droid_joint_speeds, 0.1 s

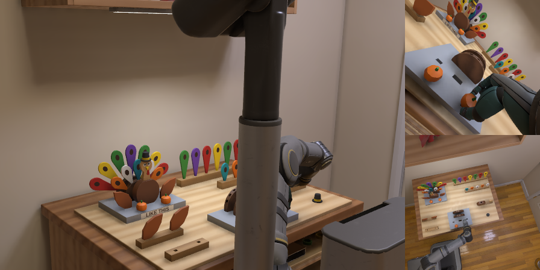R joints 46 42 -28 68 59 66 -85, 400 -431 937, 3 0 -100, 100 -1 3, 16, tips 13 19 105, 12 58 105, 5 37 53. Torso joints 476. Base. Camera -455 576 1464, 75 -62 -23, -63 -77 2

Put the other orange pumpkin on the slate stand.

[0.00, 0.02, 0.02, 0.04, 0.02, -0.04, -0.04, 0.99, 0.000, 0.000, 0.000, 0.000, 0.000, 0.000, 0.000, 0.000, 0.000, 0.000, 0.000, 0.000, 0.00]
